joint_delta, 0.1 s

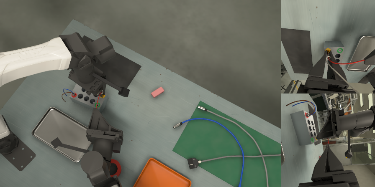R joints 66 20 141 -64 123 94, 308 121 112, 83 54 -11, 9 6 99, 0. L joints 17 13 103 64 90 110, 372 161 65, 0 0 -100, -100 -5 0, 9. Camera 198 -151 962, 27 23 -94, 64 -77 0

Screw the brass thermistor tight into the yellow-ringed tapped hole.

L498513483502502407498
